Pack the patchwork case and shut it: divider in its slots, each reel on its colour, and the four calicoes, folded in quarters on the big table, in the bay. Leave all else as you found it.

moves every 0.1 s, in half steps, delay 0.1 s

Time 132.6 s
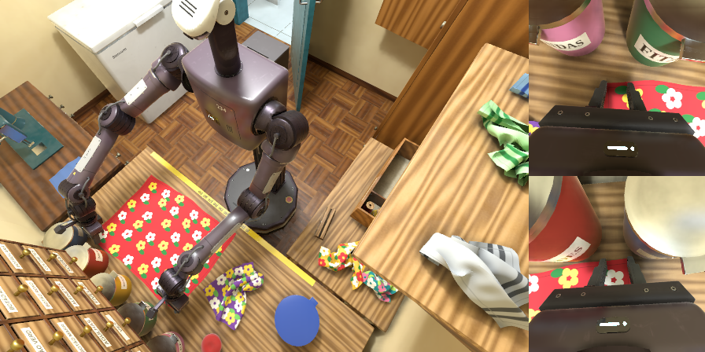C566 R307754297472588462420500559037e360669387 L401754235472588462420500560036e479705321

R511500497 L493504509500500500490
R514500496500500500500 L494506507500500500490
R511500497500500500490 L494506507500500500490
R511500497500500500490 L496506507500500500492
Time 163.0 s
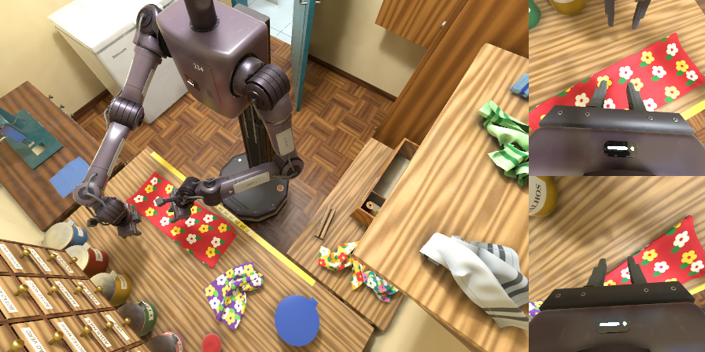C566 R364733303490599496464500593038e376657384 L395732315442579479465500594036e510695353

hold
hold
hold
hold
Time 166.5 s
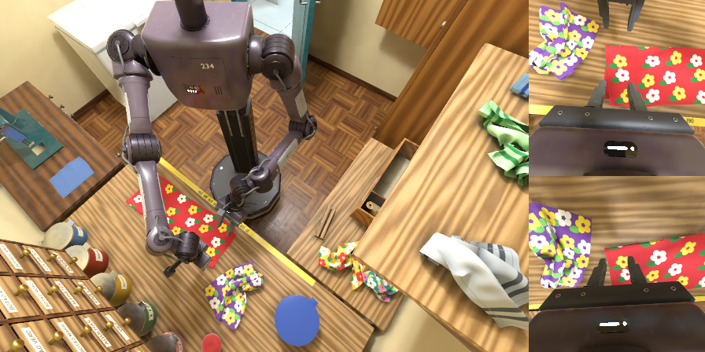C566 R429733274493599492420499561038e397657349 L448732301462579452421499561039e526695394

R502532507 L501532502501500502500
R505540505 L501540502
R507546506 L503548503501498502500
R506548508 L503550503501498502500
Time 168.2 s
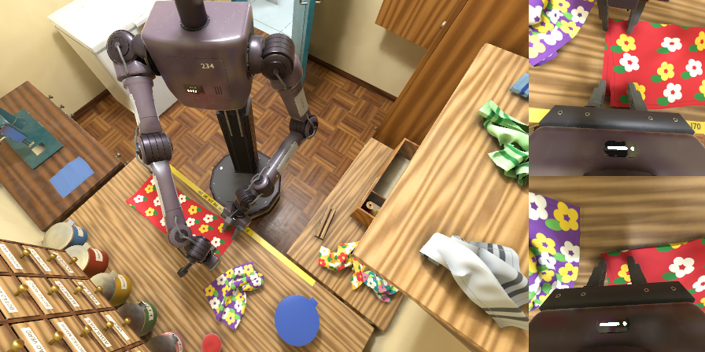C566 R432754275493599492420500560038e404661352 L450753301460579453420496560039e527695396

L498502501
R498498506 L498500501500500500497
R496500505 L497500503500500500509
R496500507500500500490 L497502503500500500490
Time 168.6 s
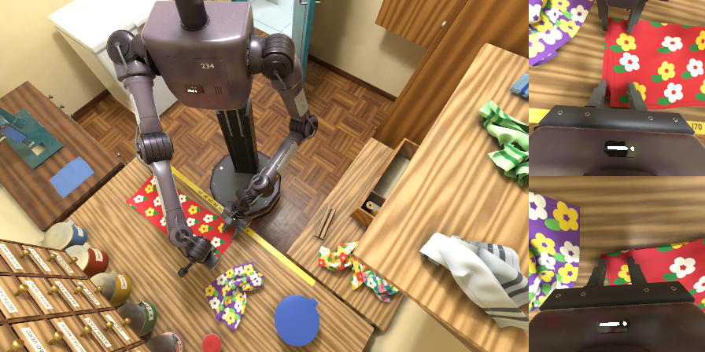C566 R432755275493599492420500561038e404661352 L450754301460579453420496560039e527695396

R493500510 L495502505
R490500512500500500490 L494504507
R488502513500500500490 L492504508500500500490
R486502513500500500490 L488504511500500500490
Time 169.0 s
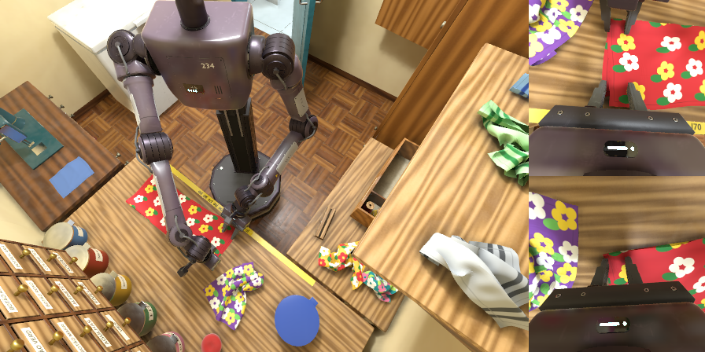C566 R432755275493599492420500560029e403661352 L449754301460579453420496560038e527695396

R486502513500500500490 L488504511502500501490
R486502513500500500490 L489504509502500501490
R486502513500500500491 L491504510501500498491
R486502513502500501491 L491504510501500498492
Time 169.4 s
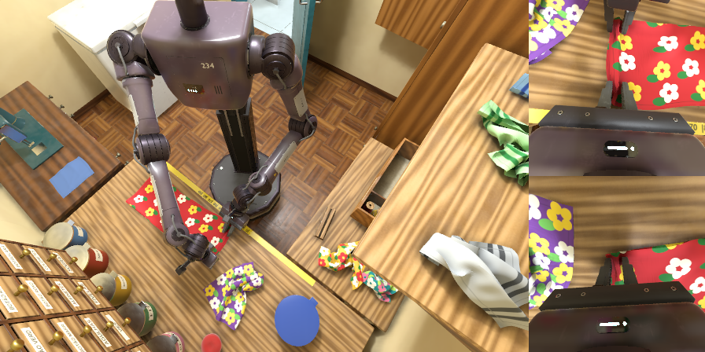C566 R430755277494599491420500560019e400665353 L447754302460578452420496560016e526695396

R488504511502500501491 L493504509
R493504509500500500495 L496506505502502501495
R496504507500500500495
R496502505502500501495
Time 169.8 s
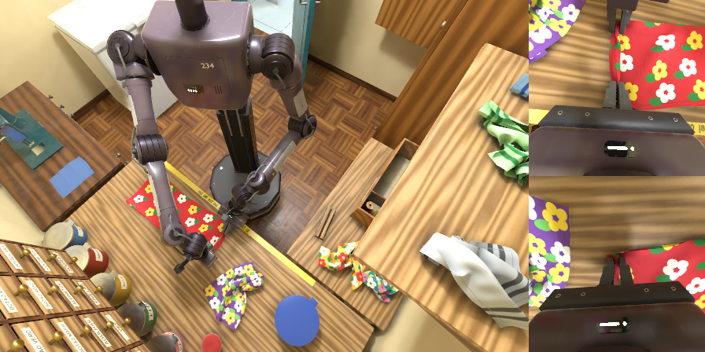C566 R429755278494599491420501560009e398666354 L446754303460578452420496560003e526695396

hold
hold
hold
hold
R495496505498502499500 L498500506499500496500
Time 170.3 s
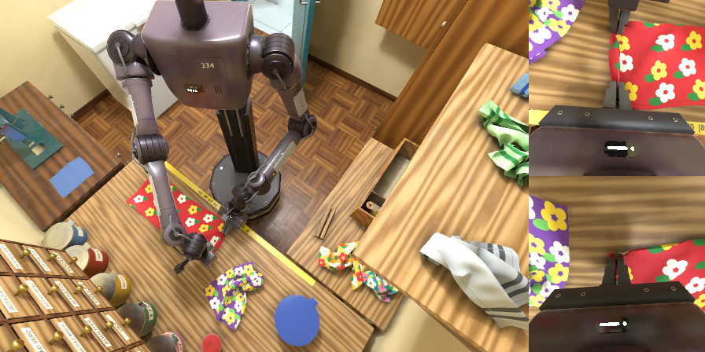C566 R429755278494600492420500560003e398665354 L446754303459578453421495561003e526695396

R492490506496502499500 L496492507498498493500
R490480507495500496500 L493482509496498493500
R489472509495500495500 L493474510494500490500
R488466511494500492500 L490468512494500490500
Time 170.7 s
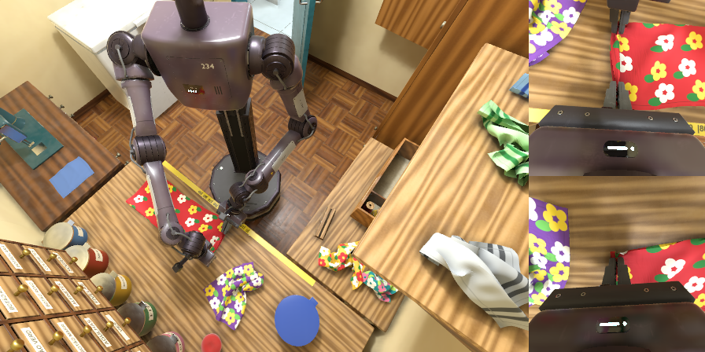C566 R428753278495599490420502560003e394669356 L445752304463579451420499560003e526695397

R486462513492500492500 L488462513493500490500
R484458514492500492500 L484458512491500487500
R482456514494502492500 L482458512493500490500
R482462512494502492500 L486464513494500490500
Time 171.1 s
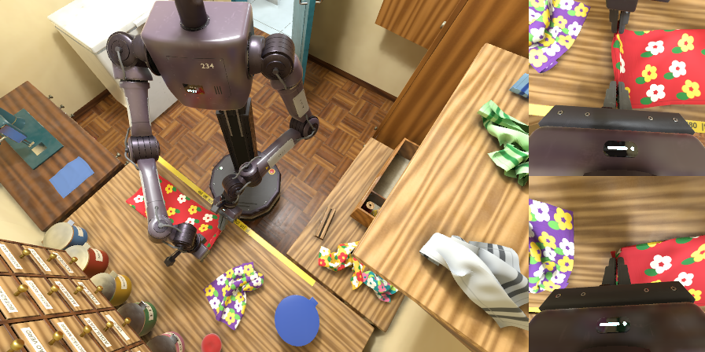C566 R425745281501599485421510560003e385675361 L443744306469579447420509560003e528695395

R487470509496500493500 L490472512494500492500
R490478507497500495500 L493480509495500495500
R495484505497500497500 L494486507497500495500
R497492503
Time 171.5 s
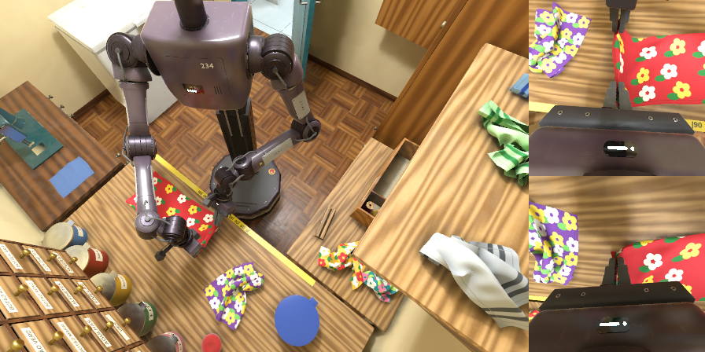C566 R422739283507598481422517560003e382678364 L440738308474578443421516559003e529693391

hold
hold
R495490505499500498500 L495490505498500499500
R489482509497500497500 L487482509497500497500
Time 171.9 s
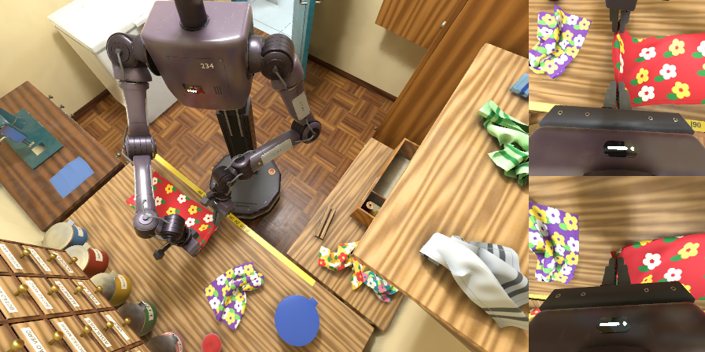C566 R422738283507598481422517560003e381679365 L440737308475578443421518559003e529693390

R480472513495500495500 L479472515495500495500
R474464518496500493500e478506510 L474464520494500492500
R467460520494500492500e455496506 L469460522492500492500
R462458523493500490500e407470499 L463460527492502492500
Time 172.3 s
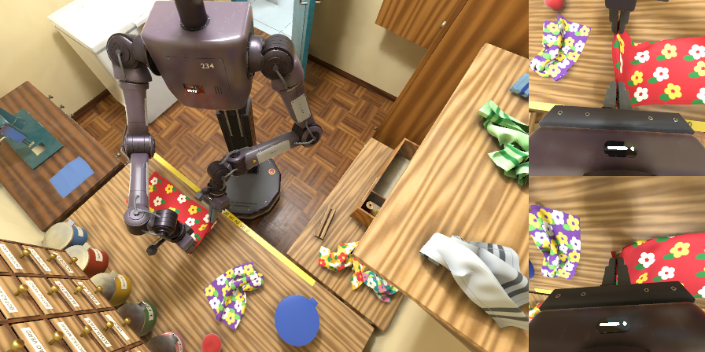C566 R418733285511597478422522559003e378681367 L436732311477577440422522558003e529691384

R459464528493498490500e392464507 L458466530493502490500
R456472531494498490500e409474522 L458472532493500490500
R461480528494500490500e430482528 L462480531493500490500
R468484526494500490500e442484529 L467484528494500490500
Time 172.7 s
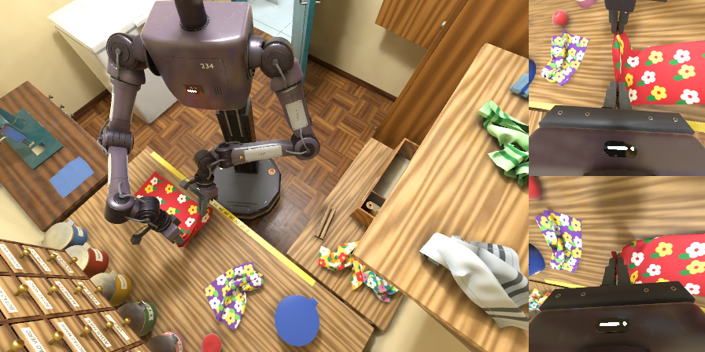C566 R411726290517595473424530557003e358676370 L428725315482575436424530558003e524684366

R476488520496500493500e456486523 L477490523496500493500
R486492513e471490513 L487492517
R494496507498500499500e486494504 L495496509
R499496502 L501498504500500500500
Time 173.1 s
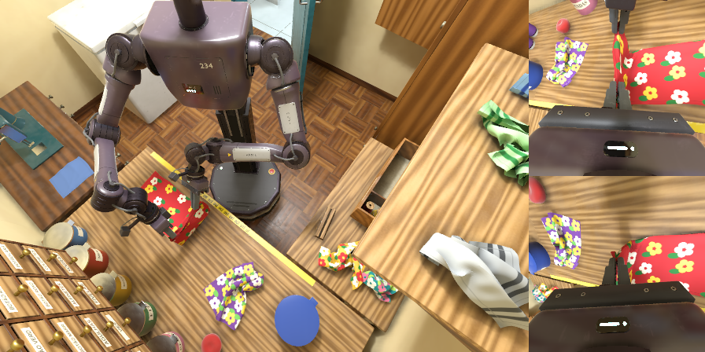C566 R404723295523593470426537556003e348673376 L421722320486573433426537556003e517679356

hold
hold
hold
hold
B499498500
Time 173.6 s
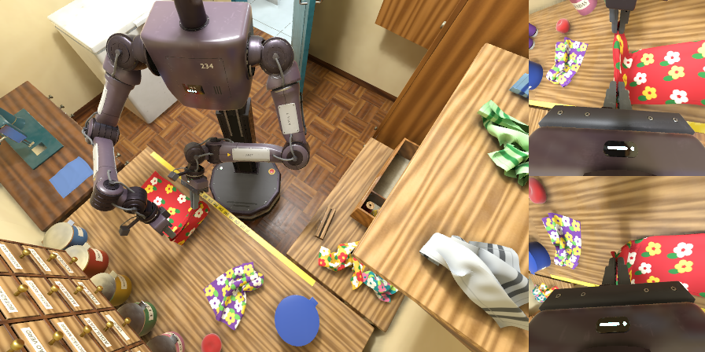C566 R404723295523592469426537556003e347673376 L421722321486573433426537556003e516679355

B495491500
B488480499
B482468499
B477459498
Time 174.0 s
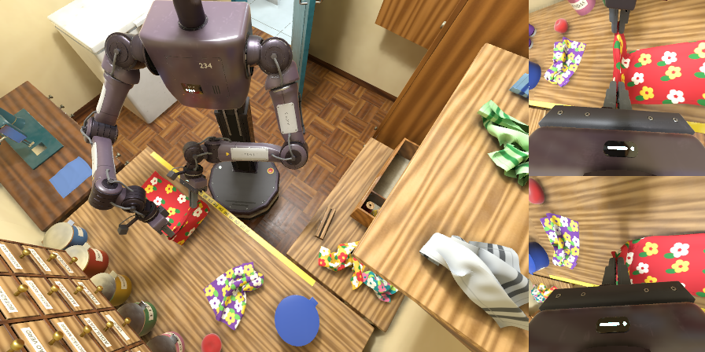C566 R401723297523593470426536556003e343673379 L418722322486573433426537556003e513679358

B472452498
B470449498
B470448498
B471450498
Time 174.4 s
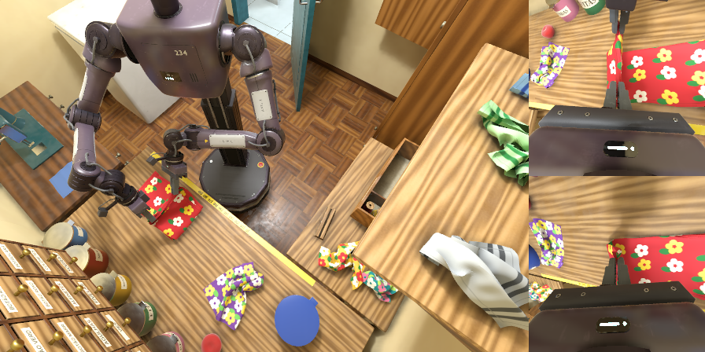C566 R382723310523592469426537556003e323673393 L400721335486573433426537556003e493679371

B474455499
R504498499500500500500 B478462499
B483471499
B489481499
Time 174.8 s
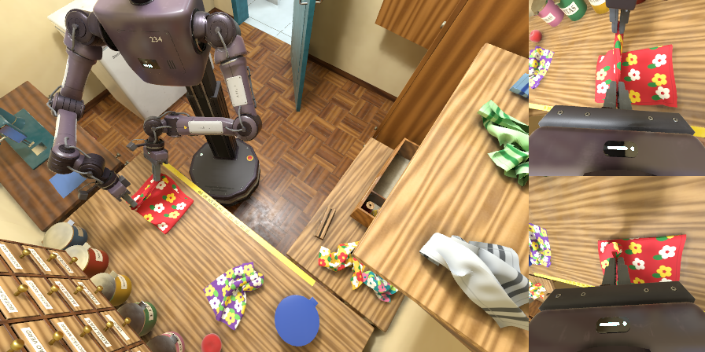C566 R359722326523592469426537557003e304673407 L377722351486573433427538557003e474679385

hold
R507500498
hold
hold
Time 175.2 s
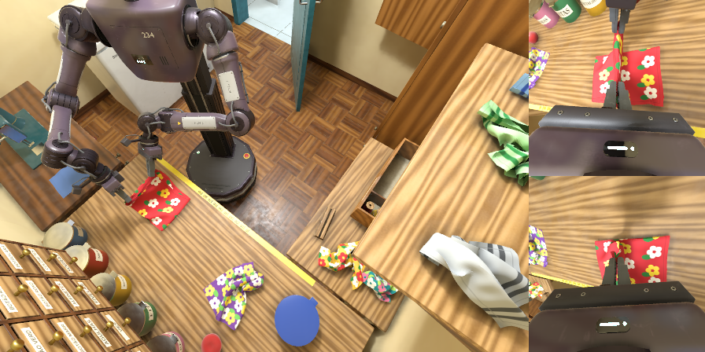C566 R355723329523592469427537557003e300673410 L373722354485573433427537557003e469679389

hold
hold
hold
hold
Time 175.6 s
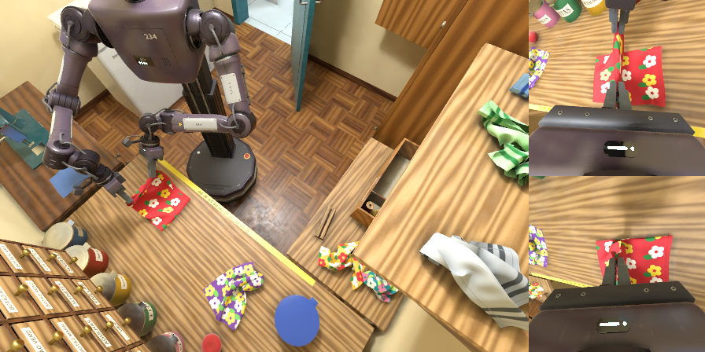C566 R356723329523592469426537557003e300673411 L373722354485573433427537557003e469679388

hold
hold
R501498502 L501498502
hold
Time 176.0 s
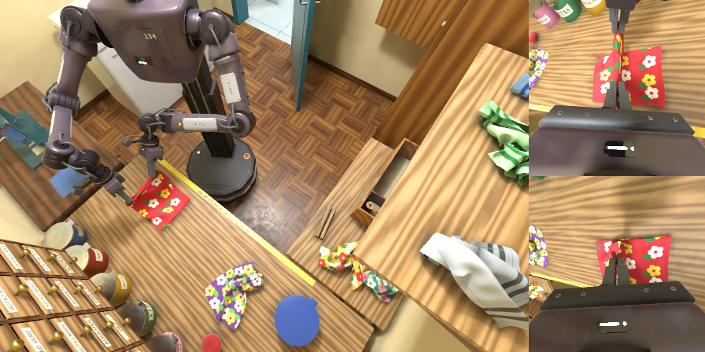C566 R355723329523592469426537557003e300673411 L373722354485573433427537557003e469679388

hold
hold
R499504504498500499500 L498504506498500499500
R495510505497500497500 L496510507499500498500
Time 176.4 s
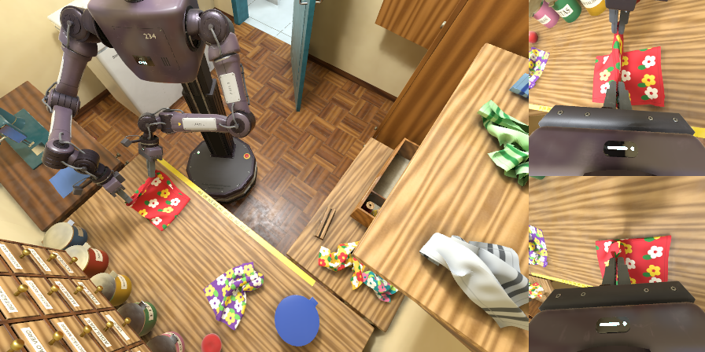C566 R355723329523592469427537557003e300673411 L373722354485573433427537557003e469679388

R487516509497500495500 L490516512497500495500
R482522512496500493500 L485522517495500495500
R478526512494500492500 L481526517496500493500
R476528512492502492500 L478528519496500491500
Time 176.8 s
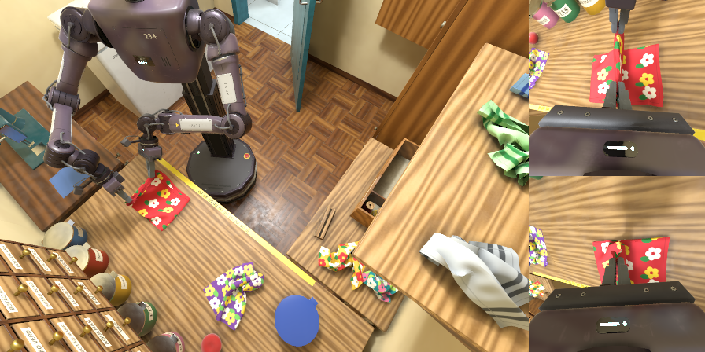C566 R353727330527591467428541556003e297674416 L370725356487572431428541556003e464677385

R478530512492502492500 L480530519496500493500
R480530513492500492500 L482532520496500493500
R480530513492500492500 L482532520498500493500
R479532515492500492500 L482532520497500495500
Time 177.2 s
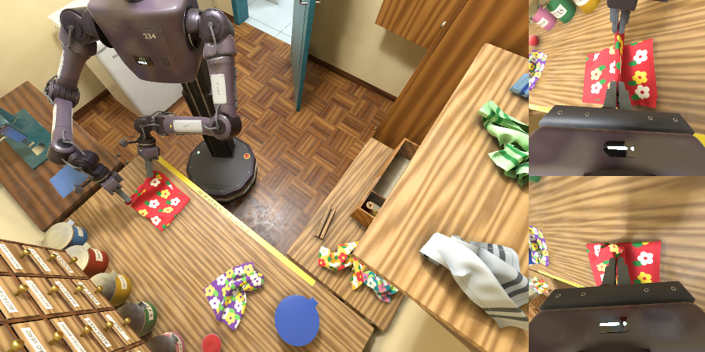C566 R347734333532587463431549554003e292676426 L365732359492570429430547554003e454677384

R479536517492500492500 L481536522497500495500
R477538516492502492500 L481538524497500495500
R477534516494502492500 L481536522497500495500
R482530514494500492500 L484532520497500495500
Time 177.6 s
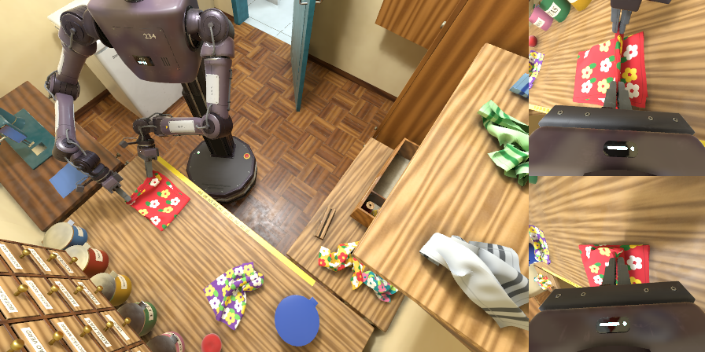C566 R343742337538583459435556551003e289676435 L360740363495568427432551553003e446679386

R487524511493500494500 L487528517
R488518507493502496500 L492522514501500498500
R492512506495502496500 L495514511501500498500
R495510505497500497500 L497510510
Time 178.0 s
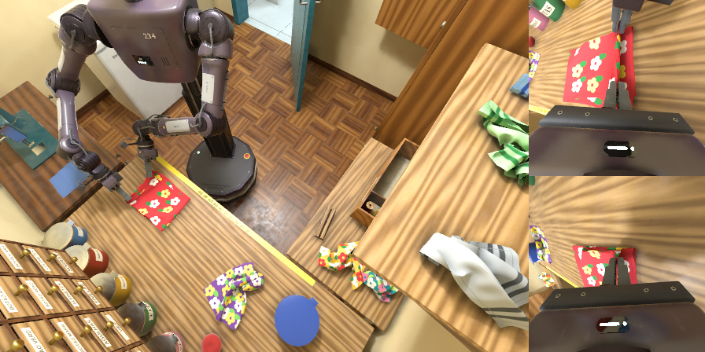C566 R339748339542579455438561549003e288676441 L356747365496567426434554552003e440681390

L500506508
hold
R501496498498502499500 L503500505
hold
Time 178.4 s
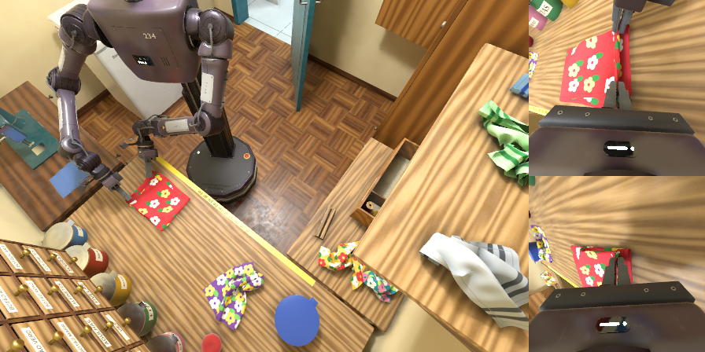C566 R338749340544578455438563548003e288676442 L356748366496567426434554552003e439681391

R502498501
hold
hold
hold
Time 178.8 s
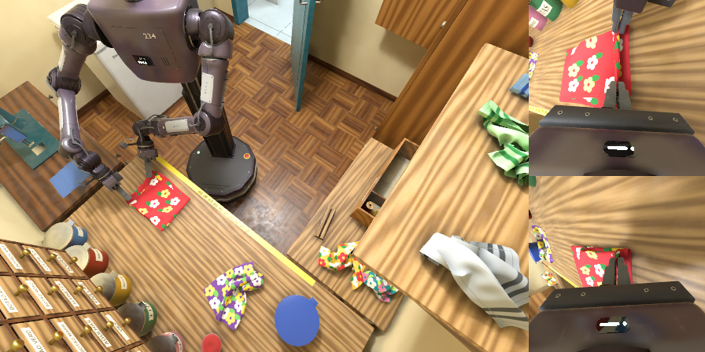C566 R338749340544577454439563548003e288676442 L355748366496567426434554552003e439681391

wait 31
R501496498500500500504 L505498505500500500510
L503498505500500500504
R500496500500502500511 L503498505501500498508
hold
R501496504500500500513 L501496504500500500518
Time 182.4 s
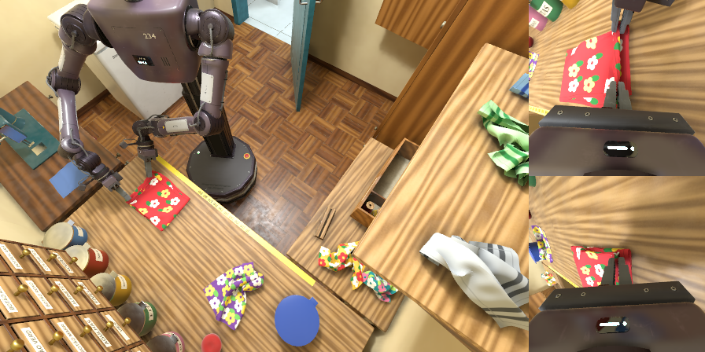C566 R337749340544577454439563548013e288676442 L356748367497567425434555552003e438681391

R500494506 L499496504
R495494509500500500504 L496496505500500500509
R491494510 L496496507
R486492513 L493494509
